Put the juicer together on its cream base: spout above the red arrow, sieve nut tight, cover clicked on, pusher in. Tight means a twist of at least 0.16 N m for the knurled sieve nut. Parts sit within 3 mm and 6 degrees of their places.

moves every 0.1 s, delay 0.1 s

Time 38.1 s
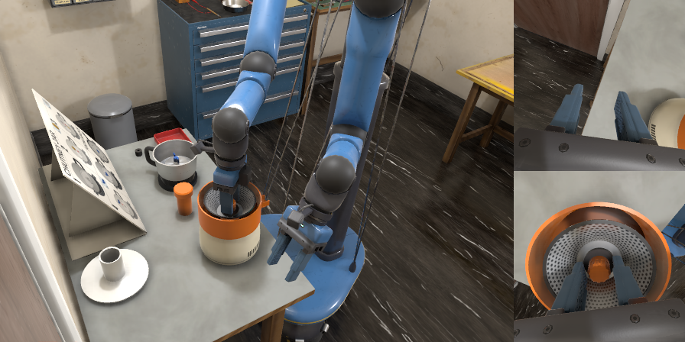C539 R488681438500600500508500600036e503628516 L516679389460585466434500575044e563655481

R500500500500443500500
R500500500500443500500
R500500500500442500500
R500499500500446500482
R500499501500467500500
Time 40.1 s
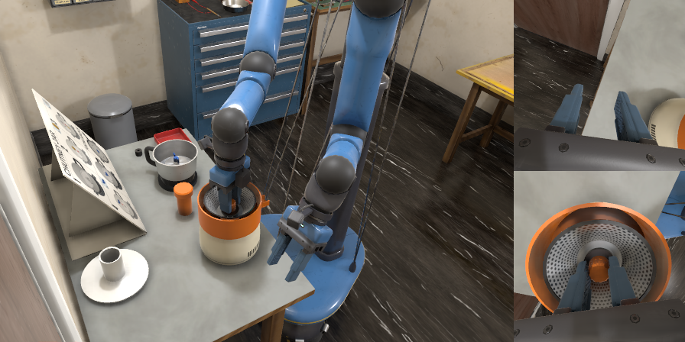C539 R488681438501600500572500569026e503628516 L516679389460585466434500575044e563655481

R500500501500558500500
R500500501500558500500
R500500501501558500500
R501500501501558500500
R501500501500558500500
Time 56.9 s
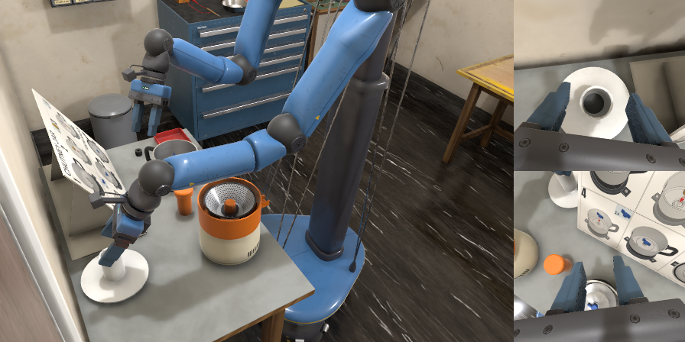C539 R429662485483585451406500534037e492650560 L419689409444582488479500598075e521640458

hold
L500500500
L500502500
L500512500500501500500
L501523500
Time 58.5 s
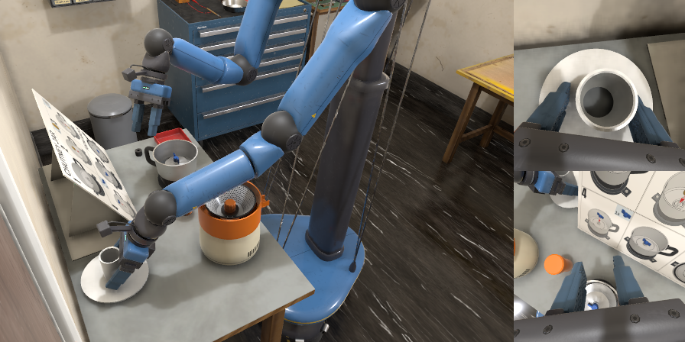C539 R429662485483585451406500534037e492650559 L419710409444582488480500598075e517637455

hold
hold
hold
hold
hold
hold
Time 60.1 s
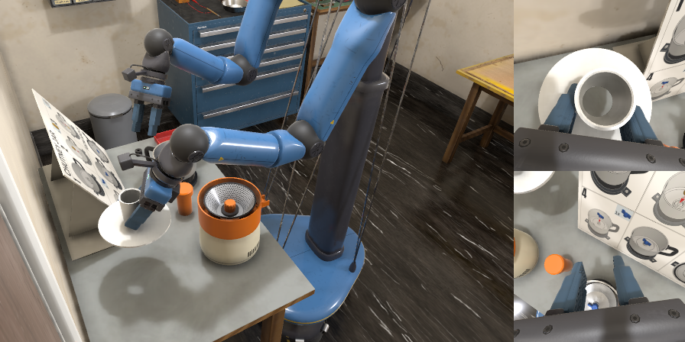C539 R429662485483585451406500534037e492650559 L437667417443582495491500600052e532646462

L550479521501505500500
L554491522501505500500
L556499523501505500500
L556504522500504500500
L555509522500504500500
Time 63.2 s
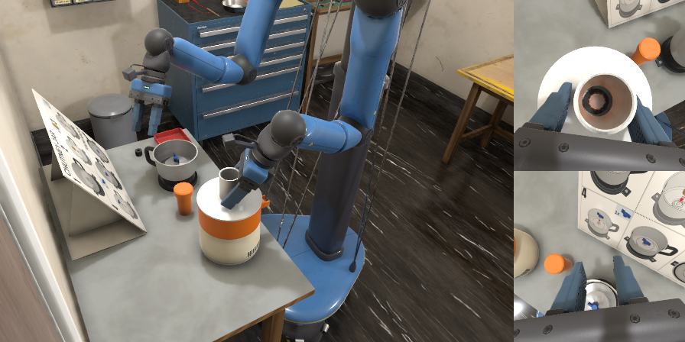C539 R429661485482585451406500534037e492650559 L486671438447584504506499600072e568655488

L507490498
L515478498
L524465498
L527458496499499501500
L519459487497494504500
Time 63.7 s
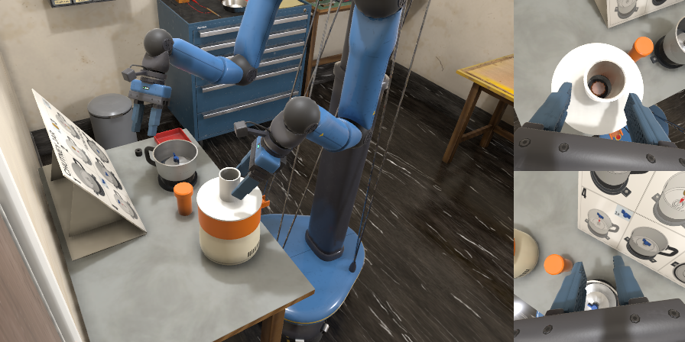C539 R429661485483585451406500534037e492650559 L496657437446584503505500600072e566655487

L506463475494488506500
L497468460493481508500
L492476448494476508500
L492491446498475505500
L494507451501478501500
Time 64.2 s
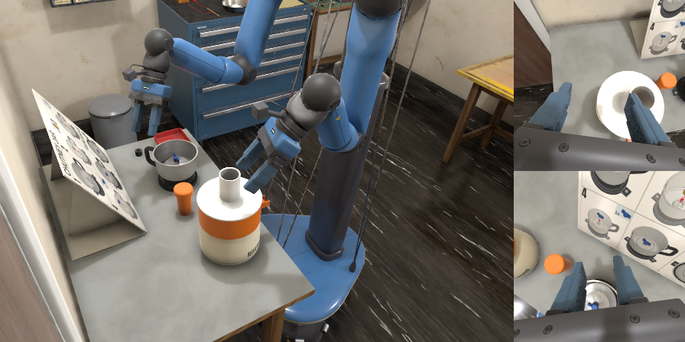C539 R429661485483585451406500534037e492650559 L495643415441576475469507595072e560655478

L497526464505484497500
L499540479508491493500
L501539492508496493500
L501530499506499494500
L501516501
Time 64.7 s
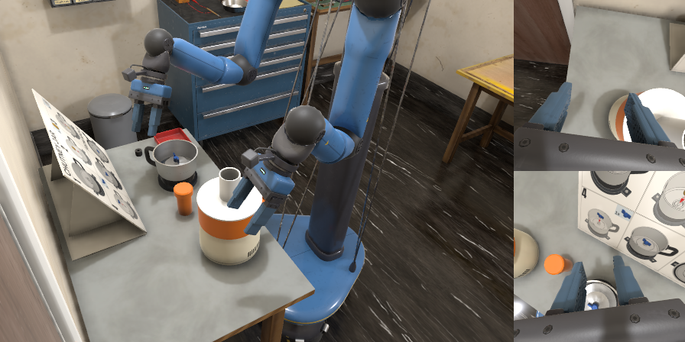C539 R429661485483585451406500534037e492650559 L495659404452584475455500589072e558654475

L501505501501500499500
hold
L500500500
R502501499500500500534
R510509493500498500500
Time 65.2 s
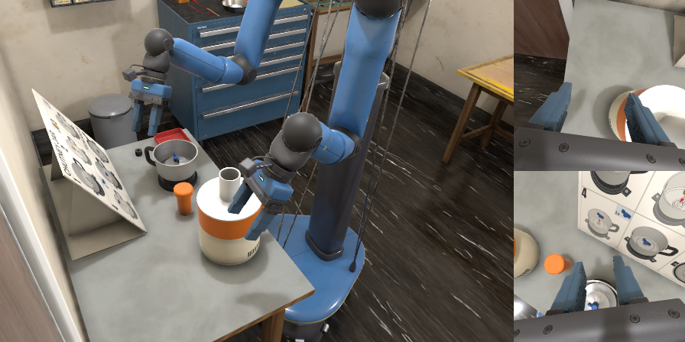C539 R429661485483585451406500534037e492650559 L495661404453585477455500589072e558654475

R519519485501496500500
R529529478501495500500
R536535473501494500500
R539537472501493500500
R537536473500493500500
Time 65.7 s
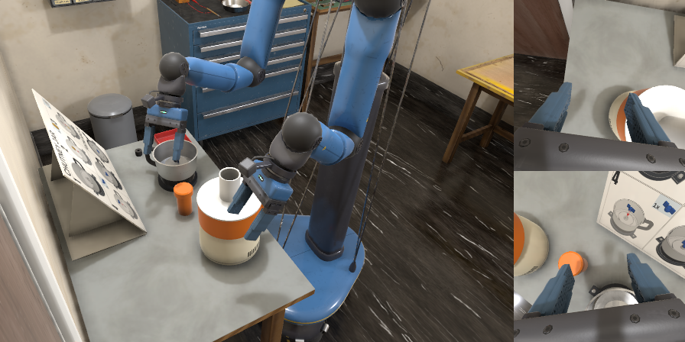C539 R445678472488586451403500524071e500652561 L495661404453585477455500589072e558654475

R529529478500494500500
R521520485500496500500
R511510493
R503503498
hold
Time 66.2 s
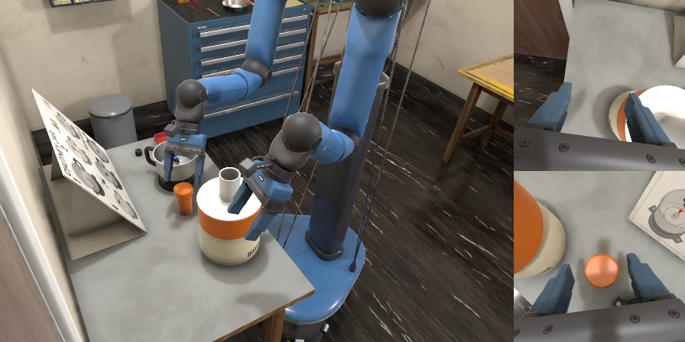C539 R455687466490587451402500519071e503652560 L495661404453585477455500589072e558654475

R500499500
R500501500
R500509500
R500517500
R500518500
R500514500
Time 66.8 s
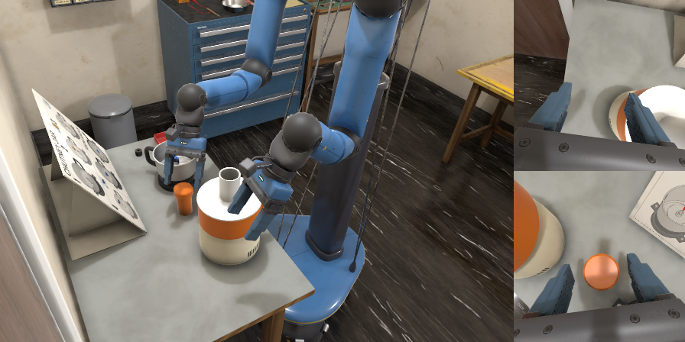C539 R455692465491587451402500518071e503652561 L495661404453585477455500589072e558654475

R501507500
R501502500
R500500500
R500500500500500499467
hold
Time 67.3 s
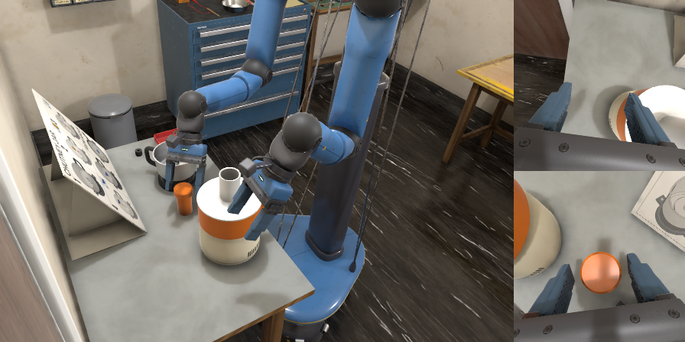C539 R455695465491587451402500518071e503652561 L495661404453585477455500589072e558654475

hold
hold
hold
hold
hold
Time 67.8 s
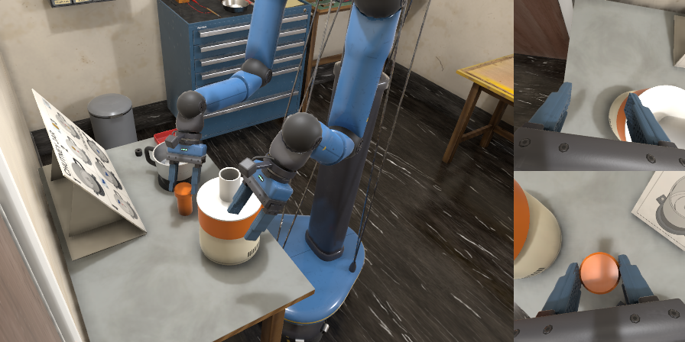C539 R455695465491587451402501518050e503652561 L495661404453585477455500589072e558654475

hold
R500486500
R501470499500499501500
R503456496498498501500
R506448493497497501500
R508443492496496502500
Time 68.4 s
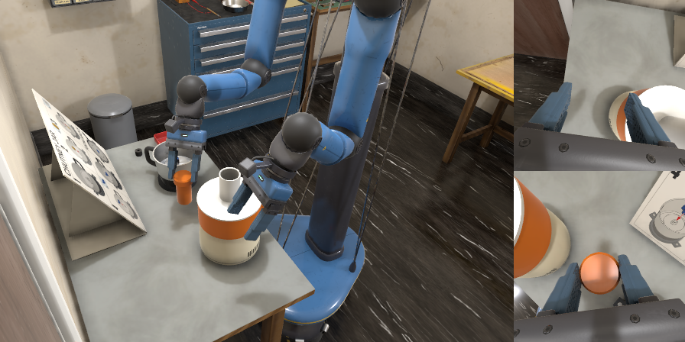C539 R456681464491585449401500517050e502652560 L495661404453585477455500589072e558654475

R509442491496495502500
R509442490496495502500
R509442490495496502500
R509442490495496502500
R510443489495495502500
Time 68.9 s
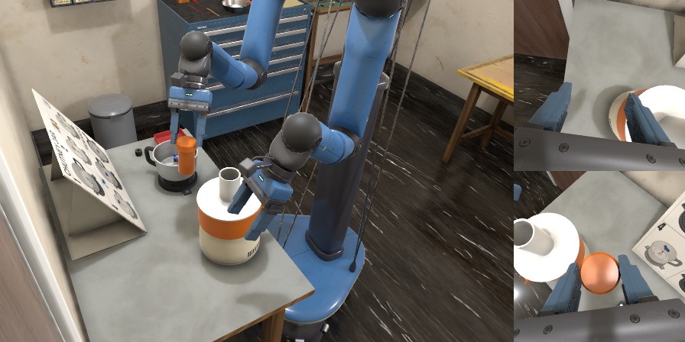C539 R461649460492580441400497509050e498649551 L495661404453585477455500589072e558654475

R514446486496495502500
R520454481496495502500
R528470475498496500500
R534488470501496499500
R538503468506495498500
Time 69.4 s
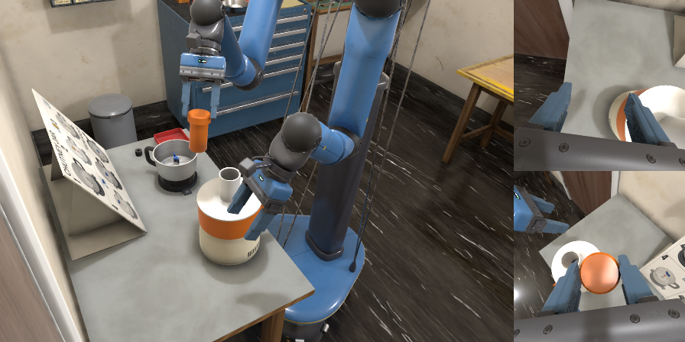C539 R474626448496577437400495500050e496640534 L495661404453585477455500589072e558654475

R538512469511494496500
R530515476511495496500
R520514485508497497500
R509508494505498498500
R502502500
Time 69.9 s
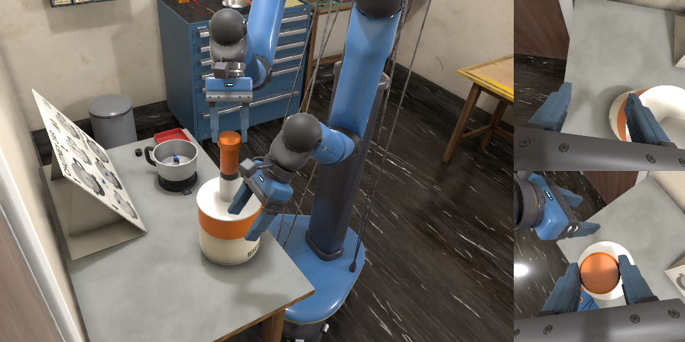C539 R488633436505587451400501492050e500634524 L495661404453585477455500589072e558654475

hold
hold
R500504501
R500509501499501501500
R500512501
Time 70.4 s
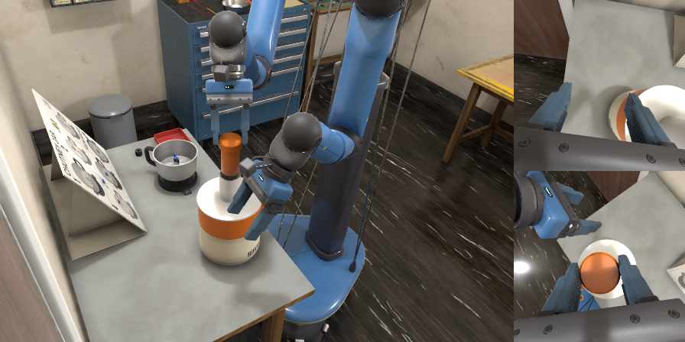C539 R488635437505587450400501492050e501635525 L495661404453585477455500589072e558654475

R500514500
R500521500
R500528500
R500530501
R500526501
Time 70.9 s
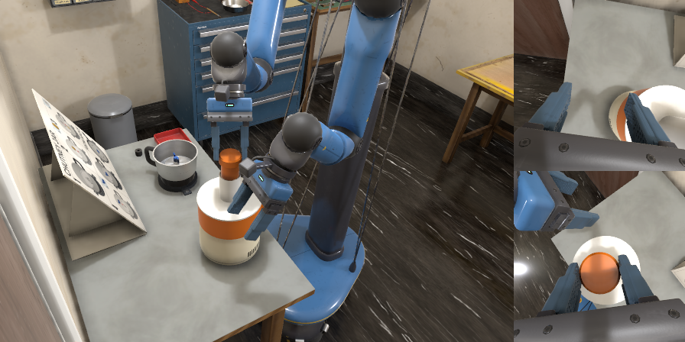C539 R488646437504586450400500492050e502639530 L495661404453585477455500589072e558654475

R500519500
R500512500
R500505500
hold
hold
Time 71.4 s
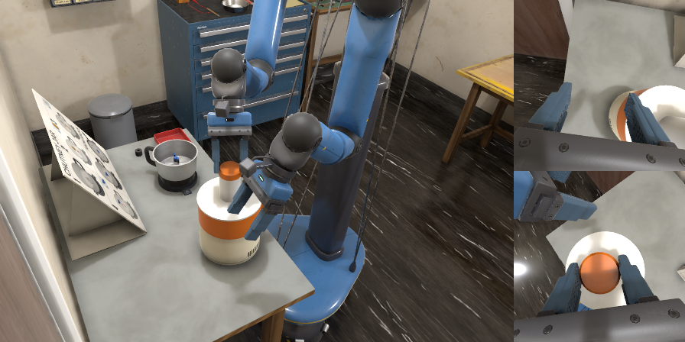C539 R488653437504586450400500492050e503642534 L495661404453585477455500589072e558654475

R500501500500500500520
hold
hold
hold
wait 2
R500494505
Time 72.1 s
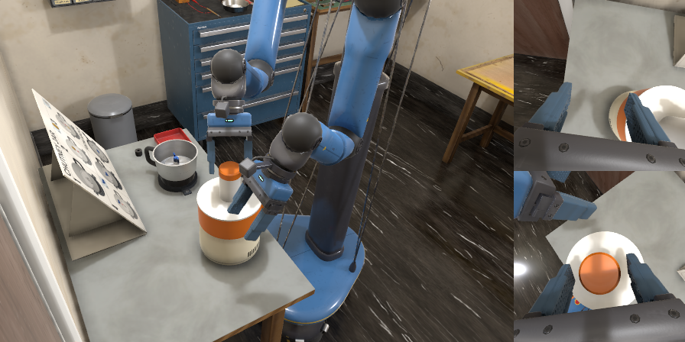C539 R488653437504586450400500492070e503642534 L495661404453585477455500589072e558654475

R500484514
R499477525
R498475537
R497480540
R498488533
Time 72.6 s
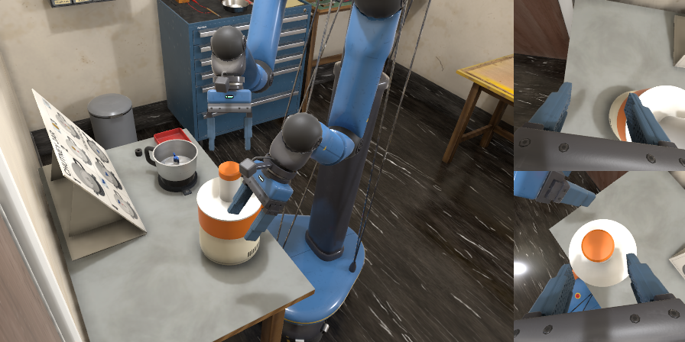C539 R487644450504586449400500492070e503643537 L495661404453585477455500589072e558654475

R499494521
R500498509
hold
hold
hold
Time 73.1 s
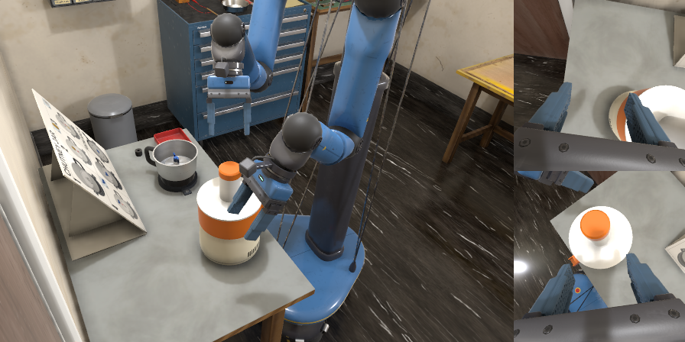C539 R486641457504586450400500492070e502646542 L495661404453585477455500589072e558654475

hold
hold
hold
hold
hold
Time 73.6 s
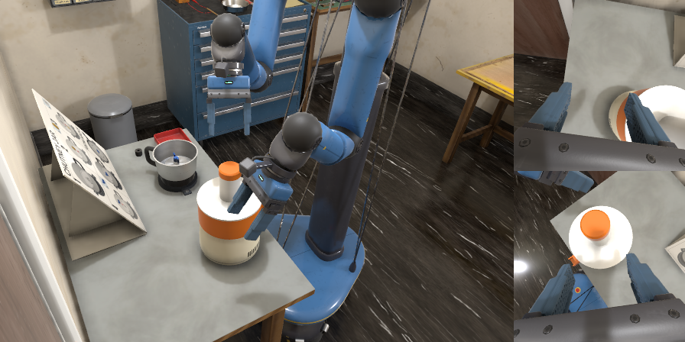C539 R486641457504586450400500492070e502646542 L495661404453585477455500589072e558654475

hold
hold
hold
hold
hold
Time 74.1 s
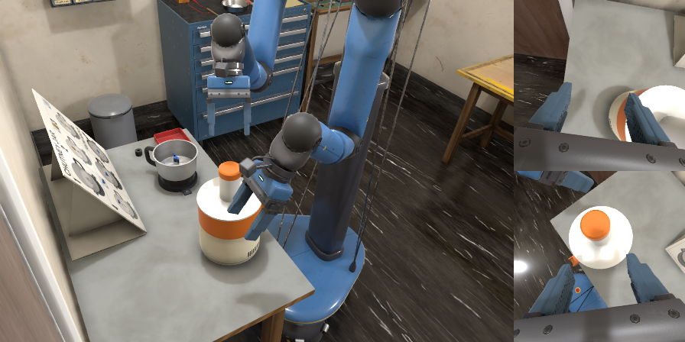C539 R486641457504586450400500492070e502646542 L495661404453585477455500589072e558654475

done
